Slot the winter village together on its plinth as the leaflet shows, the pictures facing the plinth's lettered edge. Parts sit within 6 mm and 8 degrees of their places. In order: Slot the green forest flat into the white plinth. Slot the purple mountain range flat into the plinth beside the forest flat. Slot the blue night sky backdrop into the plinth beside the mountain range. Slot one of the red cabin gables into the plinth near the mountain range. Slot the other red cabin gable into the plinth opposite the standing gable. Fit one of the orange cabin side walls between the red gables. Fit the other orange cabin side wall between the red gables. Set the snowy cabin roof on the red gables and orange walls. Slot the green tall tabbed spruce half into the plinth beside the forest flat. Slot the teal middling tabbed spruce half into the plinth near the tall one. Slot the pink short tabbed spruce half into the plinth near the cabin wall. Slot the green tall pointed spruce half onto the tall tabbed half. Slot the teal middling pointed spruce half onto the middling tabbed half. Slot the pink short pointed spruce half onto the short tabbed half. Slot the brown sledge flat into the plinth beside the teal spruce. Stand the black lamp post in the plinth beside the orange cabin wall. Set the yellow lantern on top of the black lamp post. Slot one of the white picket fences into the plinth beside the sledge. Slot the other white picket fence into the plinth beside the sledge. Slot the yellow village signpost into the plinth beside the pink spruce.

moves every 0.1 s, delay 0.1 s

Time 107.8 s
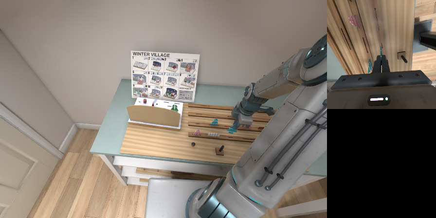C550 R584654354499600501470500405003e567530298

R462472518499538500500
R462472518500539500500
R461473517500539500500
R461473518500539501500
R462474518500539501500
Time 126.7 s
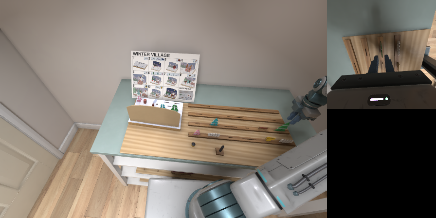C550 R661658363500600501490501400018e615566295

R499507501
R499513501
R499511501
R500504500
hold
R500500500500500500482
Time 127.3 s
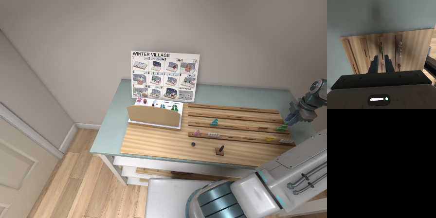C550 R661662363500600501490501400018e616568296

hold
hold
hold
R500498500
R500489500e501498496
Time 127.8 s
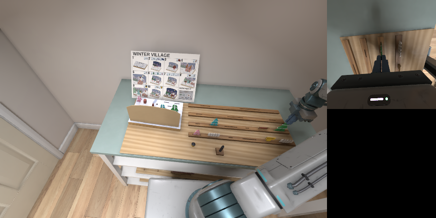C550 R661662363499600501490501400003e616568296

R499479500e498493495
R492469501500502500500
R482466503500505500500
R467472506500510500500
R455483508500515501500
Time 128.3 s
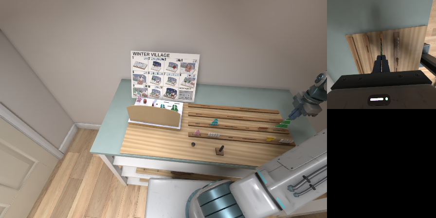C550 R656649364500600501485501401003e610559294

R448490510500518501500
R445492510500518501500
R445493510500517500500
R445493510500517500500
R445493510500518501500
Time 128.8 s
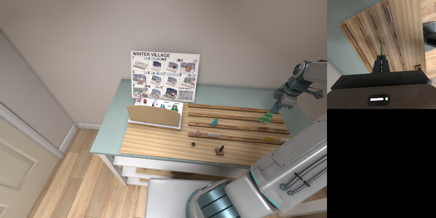C550 R628644369500600501455500411003e595545296

R445493510499518501500
R445493510499518500500e474485506
R444493510500517500500
R445493510500517501500
R445493510500518501500
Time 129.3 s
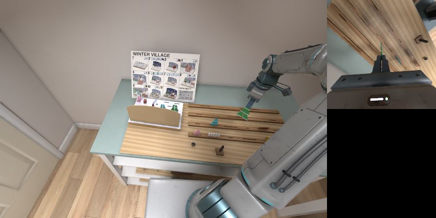C550 R598640374500600500429500429003e581537300

R445493510500518500500
R445493509500518500500
R444493510500518500500
R445493510500518501500
R445493510500518501500
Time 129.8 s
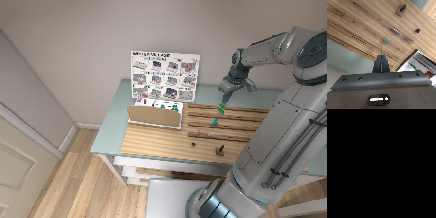C550 R569636379500600500410500456003e566533304

R445493509500518500500
R445493510500518500500
R445493510500518500500e481501509
R445493510500518501500
R445494509500518501500
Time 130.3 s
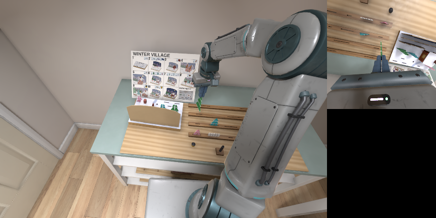C550 R540633383500600500401499488003e554532308

R448494509500518500500
R453496508500517500500
R465500506500512500500
R478503504500506501500
R490503502
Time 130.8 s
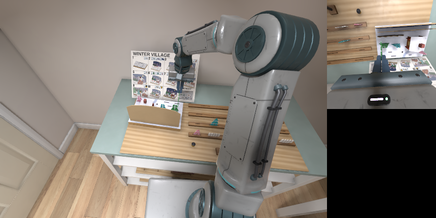C550 R516631387499600499401500515003e545534314

hold
R500500500501500500500
hold
hold
R501501500
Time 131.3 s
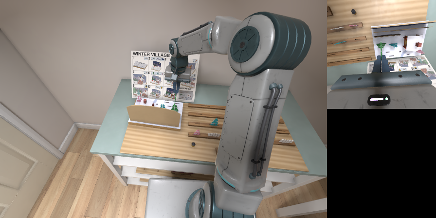C550 R515632387499600500401499516003e545534314

R501503500
R501505499
R500505499
R500505500
R500507501
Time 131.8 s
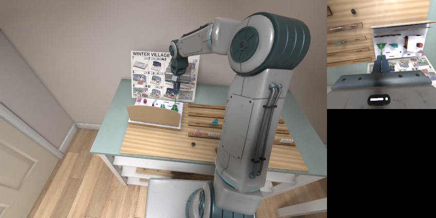C550 R515633387499600500401499516003e545535315

R500511500
R500516500
R500521500
R500525500
R500528500
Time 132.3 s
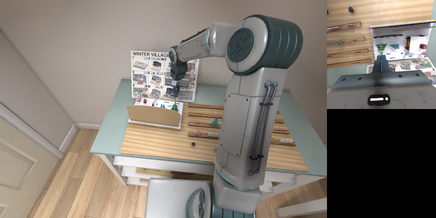C550 R515642387499600500401499516003e545538319

R500528500
R500528500
R500525500e502511514
R500515500
R500503500500500500500
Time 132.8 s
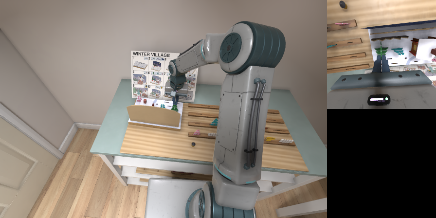C550 R515656387499600500401499516003e545542325

hold
hold
hold
R500500500500500500512
hold
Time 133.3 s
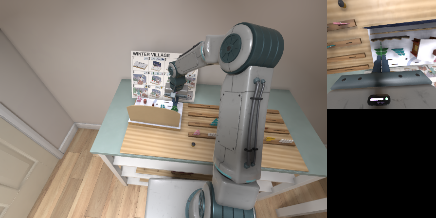C550 R515656387499600500401499516005e545543325

hold
hold
R501494500
R503485500
R509480497500494500500
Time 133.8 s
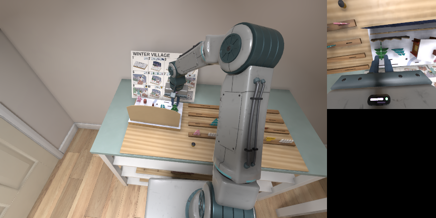C550 R515654387499600500401499516015e545541324

R518482494499484500500
R529489491499474500500
R540495488500467500500
R547500485500462500500
R550503484500460500500
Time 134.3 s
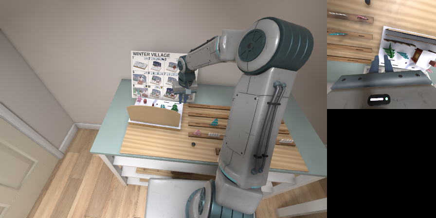C550 R529648383499600500403499475015e556537316

R549508485500460500500
R547511486500460500500e535504489
R545515486500460500500
R546518487500460500500
R544519487500462500500
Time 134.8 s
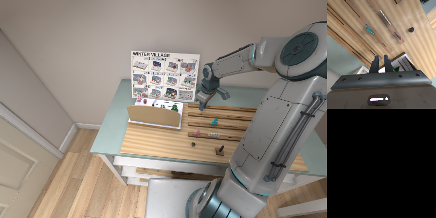C550 R554653376499600500444499417015e574539310

R540518488500464500500
R531516491500472500500
R520514495500484500500
R510510497500493499500
R504505499
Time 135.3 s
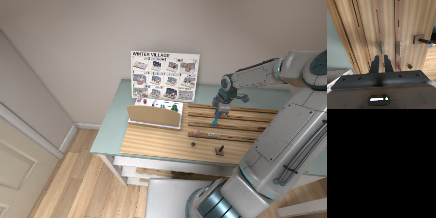C550 R571662371499600500490499401015e586544308

hold
hold
hold
R499504500
R499508500
R500509500
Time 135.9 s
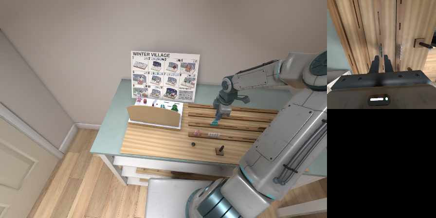C550 R571664371500600499490499400015e586545309

R500508500
R500505500
R500503500500500500486
hold
hold
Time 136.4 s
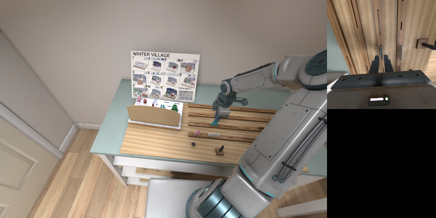C550 R571667371499600500490499400002e586547311

hold
R500498500
R500490500
R499479500500501500500
R493470502500505500500e492487486
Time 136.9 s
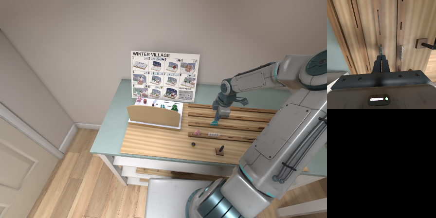C550 R571664371499600499490499400003e585544308

R483466505500511500500e486485489
R470466509500519500500
R460466511500525500500
R456467512500527500500
R456468513500528500500
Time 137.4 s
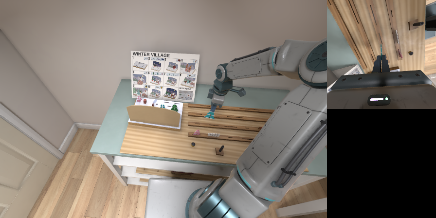C550 R557646375500600500461500408003e572536305

R455470513500529501500
R454472513500531501500
R452475514500533500500
R451479515500534500500
R449487515500533500500
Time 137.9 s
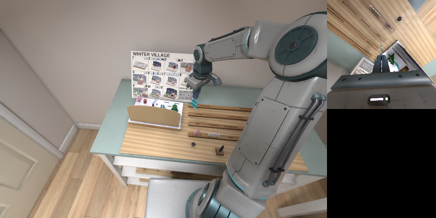C550 R533631382499600500417499444003e557533309

R448495515500531500500
R448505516500531500500e477512524
R450513516501532501500e477515526
R457520514501530501500
R465522510501524500500
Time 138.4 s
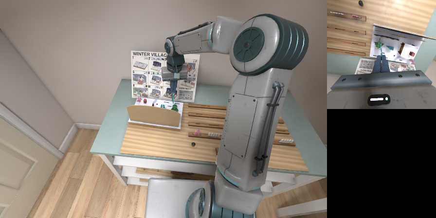C550 R506633389499600500400499498003e543539320

R478522506500514500500
R490518503
R498510502
hold
R500500500
